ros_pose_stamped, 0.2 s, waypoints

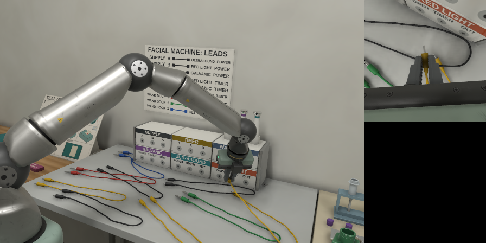R 641 -295 69, 35 28 -89, 63 -78 0, 10. Base. Camera -277 -660 509, 82 51 -25, 53 -84 4
pose: {position: {x: 0.6406, y: -0.2948, z: 0.0685}, orientation: {x: -0.917, y: -0.325, z: -0.220, w: 0.078}}
gripper: {position: 0.0102}
base: {forward: 0.0000, left: 0.0000, turn_left: 0.000}

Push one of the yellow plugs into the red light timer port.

pose: {position: {x: 0.6528, y: -0.2873, z: 0.0683}, orientation: {x: -0.939, y: -0.251, z: -0.225, w: 0.060}}
gripper: {position: 0.0000}
base: {forward: -0.0001, left: 0.0002, turn_left: 0.000}
